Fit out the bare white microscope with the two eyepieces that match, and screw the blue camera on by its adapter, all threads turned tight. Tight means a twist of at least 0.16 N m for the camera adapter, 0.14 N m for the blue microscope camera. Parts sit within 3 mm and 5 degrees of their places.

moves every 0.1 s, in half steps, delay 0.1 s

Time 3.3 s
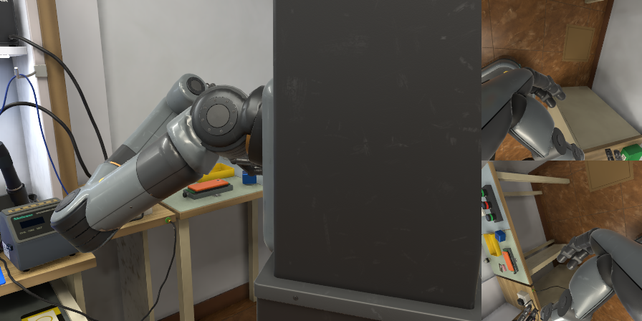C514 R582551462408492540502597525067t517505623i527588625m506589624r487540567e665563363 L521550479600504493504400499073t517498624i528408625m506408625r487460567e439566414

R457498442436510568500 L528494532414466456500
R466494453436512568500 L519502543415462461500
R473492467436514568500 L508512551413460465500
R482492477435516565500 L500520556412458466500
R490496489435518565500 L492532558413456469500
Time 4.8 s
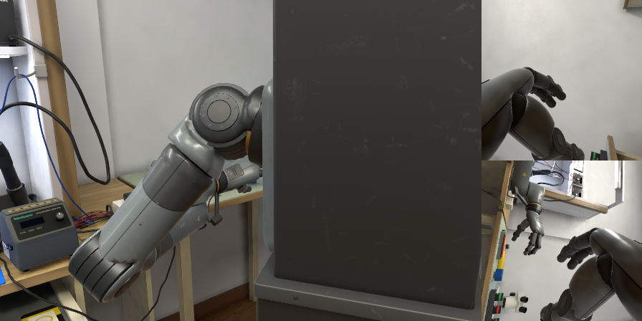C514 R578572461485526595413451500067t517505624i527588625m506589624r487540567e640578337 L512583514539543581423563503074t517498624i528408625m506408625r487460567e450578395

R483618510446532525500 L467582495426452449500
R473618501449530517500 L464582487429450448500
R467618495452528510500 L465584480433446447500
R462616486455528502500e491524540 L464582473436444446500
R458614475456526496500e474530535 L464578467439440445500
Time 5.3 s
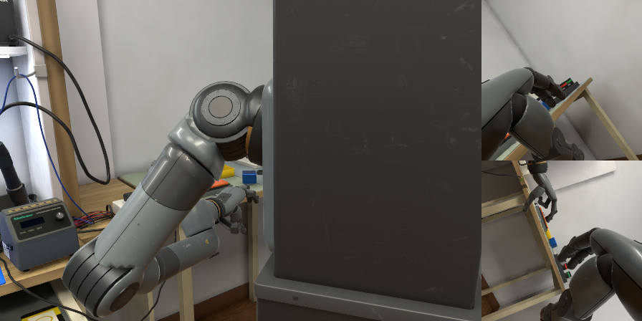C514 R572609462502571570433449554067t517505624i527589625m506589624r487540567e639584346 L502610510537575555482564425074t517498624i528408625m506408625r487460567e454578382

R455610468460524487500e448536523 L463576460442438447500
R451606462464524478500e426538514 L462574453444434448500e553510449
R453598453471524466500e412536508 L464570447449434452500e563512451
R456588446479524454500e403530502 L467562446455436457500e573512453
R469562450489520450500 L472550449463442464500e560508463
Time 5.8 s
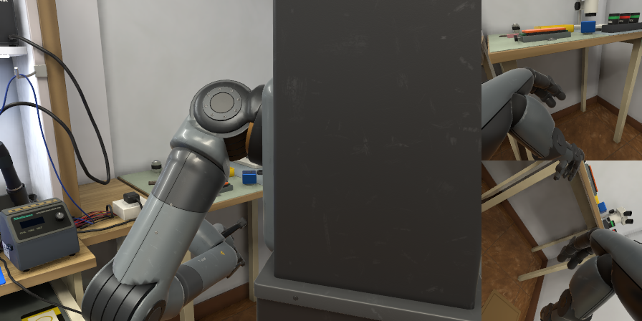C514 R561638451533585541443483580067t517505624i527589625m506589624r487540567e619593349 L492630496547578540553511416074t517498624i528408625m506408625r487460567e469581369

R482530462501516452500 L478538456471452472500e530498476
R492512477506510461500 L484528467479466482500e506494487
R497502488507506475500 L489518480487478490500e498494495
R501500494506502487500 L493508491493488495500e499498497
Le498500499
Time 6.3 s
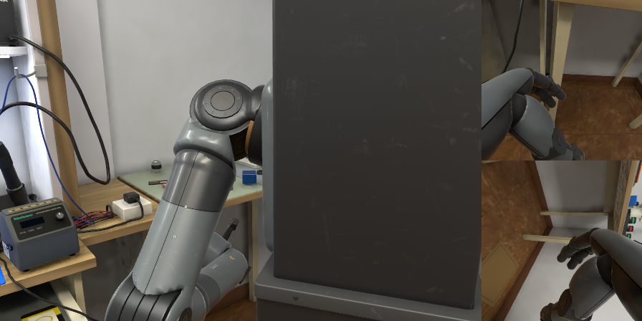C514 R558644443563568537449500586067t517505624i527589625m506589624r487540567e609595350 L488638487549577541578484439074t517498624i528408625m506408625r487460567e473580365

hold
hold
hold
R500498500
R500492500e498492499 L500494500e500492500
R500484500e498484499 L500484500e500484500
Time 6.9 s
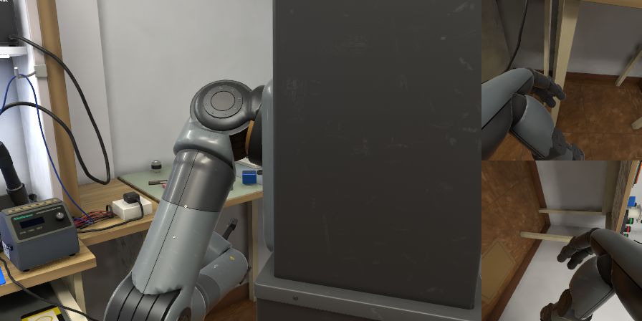C514 R558643443564567538449500586067t517505624i527589625m506589624r487540567e609595350 L487638487548577542579483441074t517498624i528408625m506408625r487460567e473579365

R500478500e499476502 L500478500e500476500
R500472500e499470502 L501472498e502470501
R500464500e499464502 L502464501e503464499
R500458500e500460500 L500458500e500460500
R500452500e499458497 L500452500e498456499
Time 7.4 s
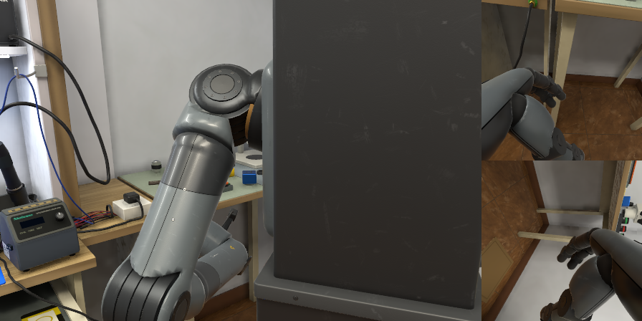C514 R558636443564567538449500586067t517505624i527589625m506589624r487540567e609588350 L488632487548577542579483441074t517498624i528408625m506408625r487460567e473573365

R500450500e499458497 L500450500e496456498
R500452500e500458500 L500452500e498458499
R501458498e500458500 L500458500e500458500
R502458501e500458500 L500456500e500458500
R500460500e499460502 L502460501e500458500
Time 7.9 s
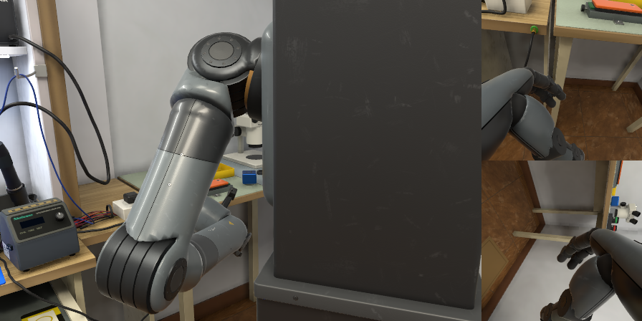C514 R558623443564567538449500586067t517505624i527589625m506589624r487540567e609575350 L487618487548577541579483441074t517498624i528408625m506408625r487460567e472559365

R500460500e499460502 L500460500e500458500
R500458500e498458499 L500458500e500458500
R500456500e498458499 L500456500e501458498
R500458500e499458502 L500458500e500458500
R500458500e499458502 L500456500e500458500
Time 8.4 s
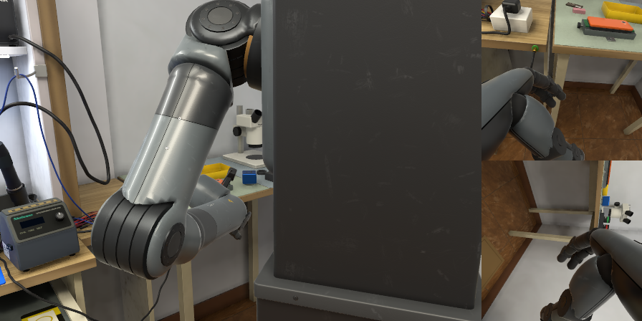C514 R558612443564567538449500586067t517505624i527589625m506589624r487540567e609566350 L488608487548577542579483441074t517498624i528408625m506408625r487460567e472550365

R500460500e500458500 L500458500e500458500
R500460500e500458500 L500460500e500458500
R500458500e500458500 L500458500e500458500
R500458500e500458500 L500458500e500458500
R500458500e500458500 L500460500e500458500
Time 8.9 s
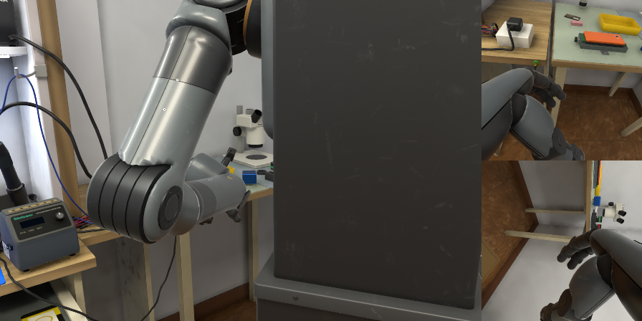C514 R558600443564567538449500586067t517505624i527589625m506589624r487540567e609552350 L488595487549577542579483441074t517498624i528408625m506408625r487460567e472536365

R500460500e499458502 L500462500e502458501
R500458500e500458500 L502456501e500458500
R500458500e500458500 L500456500e500458500
R501456498e500458500 L500456500e500458500
R501460498e500458500 L500460500e500458500
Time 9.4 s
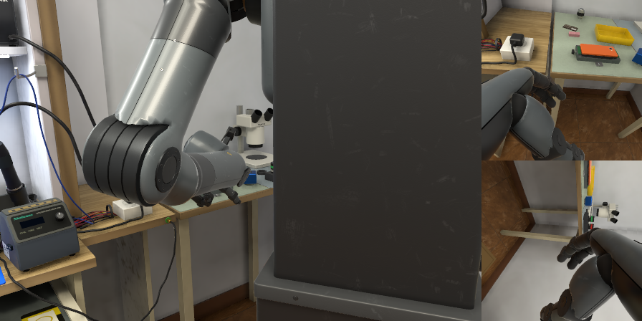C514 R558589443564567538449500586067t517505624i527589625m506589624r487540567e609541350 L488584487548577542579483441074t517498624i528408625m506408625r487460567e472525365

R500458500e500458500 L500458500e500458500
R502456501e499458502 L500458500e501458498
R500456500e499458502 L500456500e501458498
R500460500e497458501 L500458500e500458500
R500460500e497458501 L500460500e500458500
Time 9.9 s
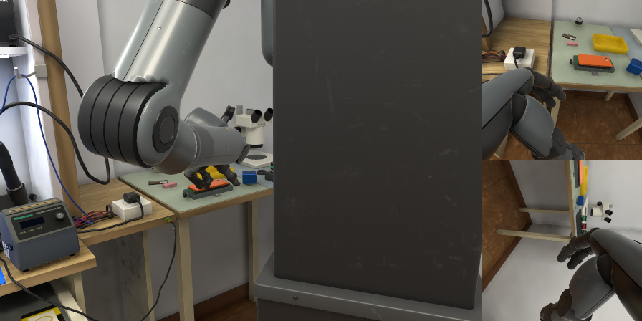C514 R558578443564567538449500586067t517505624i527589625m506589624r487540567e609531350 L488573487548577542579483441074t517498624i528408625m506408625r487460567e472516365

R500458500e500458500 L500458500e500458500
R500458500e500458500 L500458500e500458500
R500458500e499458502 L500460500e500458500
R500458500e500458500 L500458500e500458500
R500460500e499458502 L500458500e500458500
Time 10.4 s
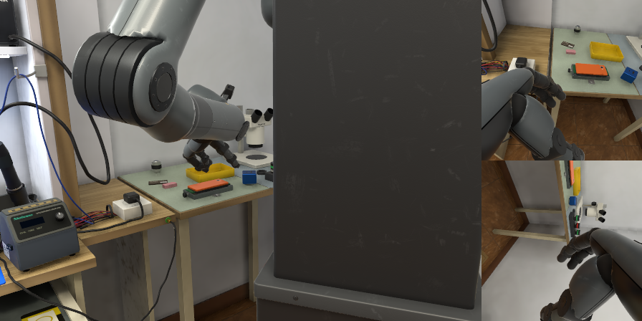C514 R558567443564567538449500586067t517505624i527589625m506589624r487540567e609520350 L487562487548577542579483441074t517498624i528408625m506408625r487460567e472505365

R500460500e499458502 L500460500e500458500
R500462500e499458502 L500462500e502458501
R500468500e499458502 L502468501e504460502
R502476501e499468502 L500476500e502468501
R502482501e499480502 L501484498e501480498
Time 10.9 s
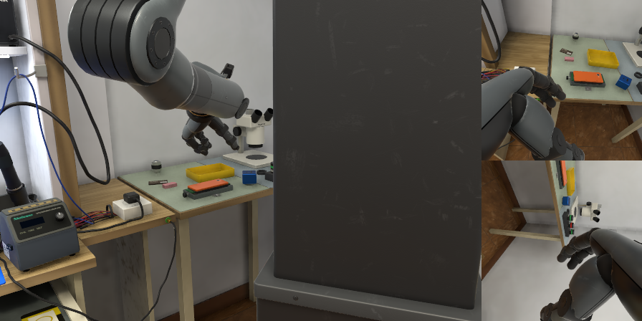C514 R558556443564567538449500586067t517505624i527589625m506589624r487540567e609507350 L488551487548577542579483441074t517498624i528408625m506408625r487460567e473492365

R500490500e500492500 L500490500e501490498
Re500498500
L500498500
hold
hold
hold
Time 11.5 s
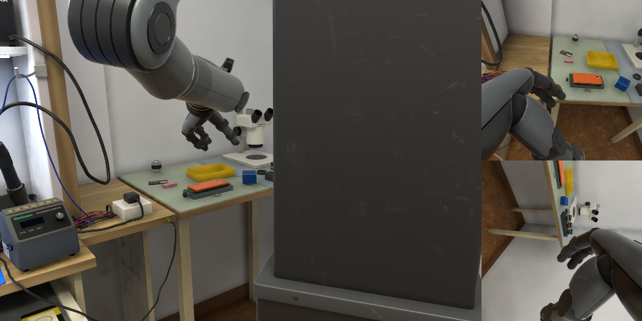C514 R558555443564567538449500586067t517505624i527589625m506589624r487540567e609506350 L488550487548577542579483441074t517498624i528408625m506408625r487460567e473491365

B505500503
B515500509
B528500517
B539501524
L502504510 B549501530
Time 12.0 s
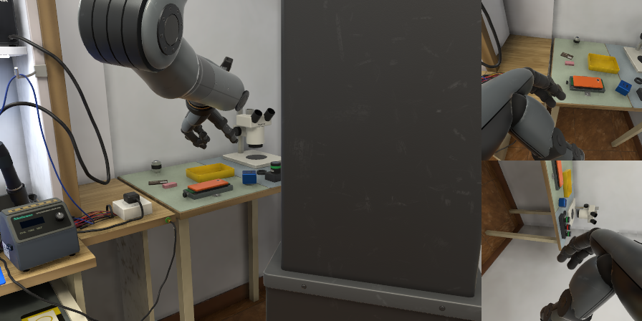C514 R558554452562567541446499584067t517505624i527589625m506589624r487540567e613506363 L486549493547577544581483444074t517498624i528408625m506408625r487460567e477491372

B556502533
B562502535
B565502538
B566502538
L499500502 B564502538
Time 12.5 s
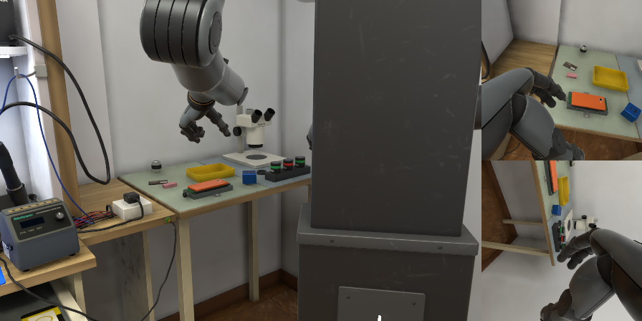C514 R557555486556567549435500576067t517505624i527589625m506589624r487540567e623506404 L479550517540577549588483455074t517498624i528408625m506408625r487460567e487491395

B561502535
B555502532
B547502527
B538501521
B527501513
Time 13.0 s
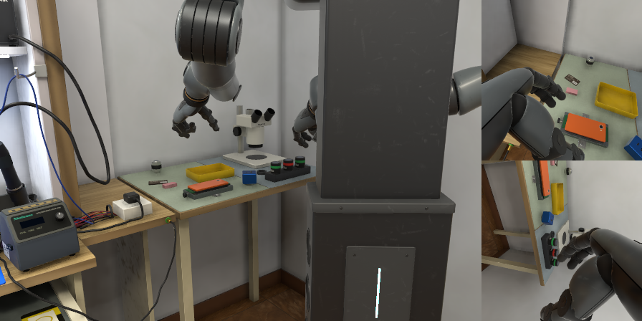C514 R552555514551567554427500568067t517505624i527589625m506589624r487540567e627506439 L471550536535577553592482466074t517498624i528408625m506408625r487460567e492491414

L502498496 B515501507
B507500503
L501496494 B510500501
B520501503
B533501505
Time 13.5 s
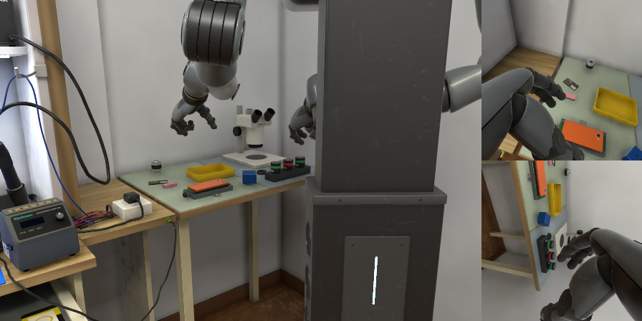C514 R551554520549566556425499567067t517505624i527589625m506589624r487540567e627506449 L470549540533577555593483467074t517498624i528408625m506408625r487460567e493491421

B544501504
B553500503
B559500505
B564501508
B566501510
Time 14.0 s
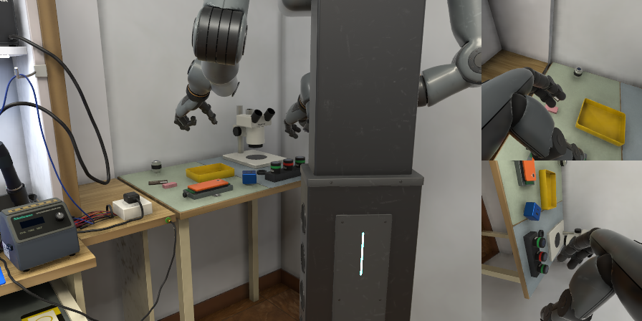C514 R550555550548567557424500565067t517505624i527589625m506589624r487540567e628506479 L469550568532577555594483470074t517498624i528408625m506408625r487460567e495491448

B566501508
B563500505
B559500505
B553500506
B544500507
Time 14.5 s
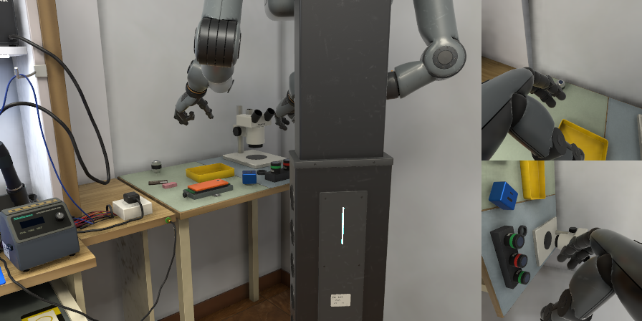C514 R545554583547567558422500563067t517505624i527589625m506589624r487540567e630506513 L464550599531577556594482472074t517498624i528408625m506408625r487460567e497492480

B534500506
B523500507
B510500504
hold
hold
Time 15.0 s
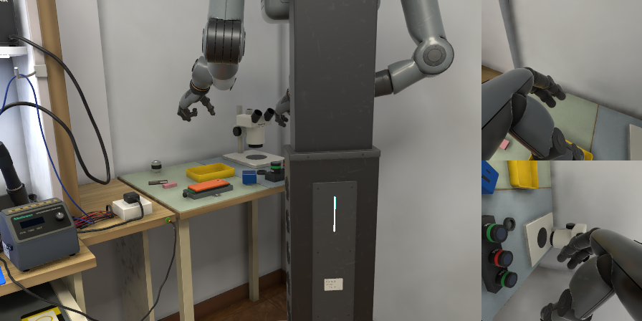C514 R547554592546567559421500562067t517505624i527589625m506589624r487540567e632505524 L465549608530577556595483473074t517498624i528408625m506408625r487460567e499491489

hold
hold
L506504501
hold
hold
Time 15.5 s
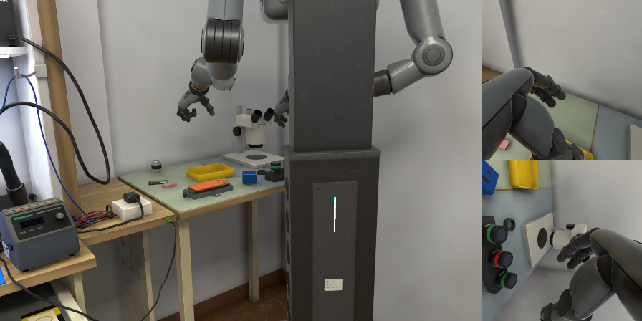C514 R546554592546567558421500562067t517505624i527589625m506589624r487540567e632505524 L464549608530577556595482473074t517498624i528408625m506408625r487460567e499491489

hold
hold
R503524514 L501500503
R501546527
R502556531
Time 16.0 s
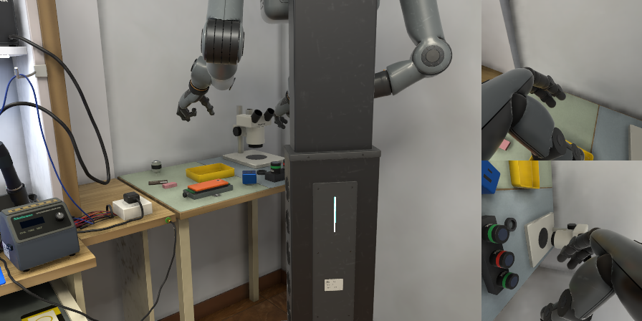C514 R546557594546567559421500562067t517505624i527589625m506589624r487540567e631505525 L464549608530577556595483473074t517498624i528408625m506408625r487460567e499491489

R502558531
R502560531
R502558531499502502500
R503554529
R502546525
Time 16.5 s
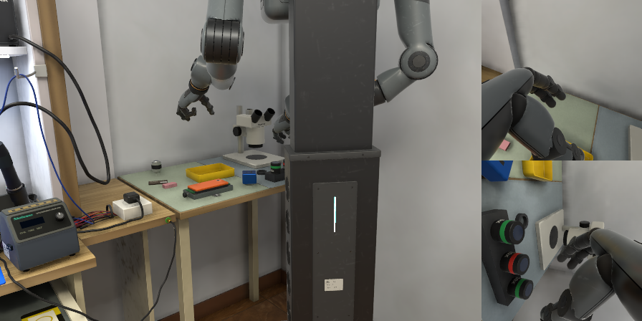C514 R546574603547567558422500563067t517505624i527589625m506589624r487540567e625508534 L464549608530577556595483473074t517498624i528408625m506408625r487460567e499491489

R504528515
R505512504
hold
hold
hold
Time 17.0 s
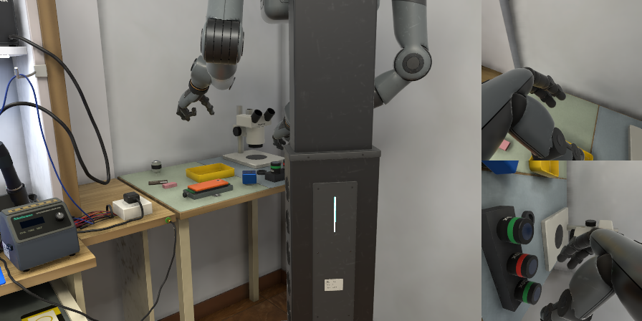C514 R546577605546567558422500563067t517505624i527589625m506589624r487540567e624508536 L464549608530577556595483473074t517498624i528408625m506408625r487460567e499491489

R502502501
hold
R504504502
hold
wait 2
R513518510t500506500i500495500m500495500
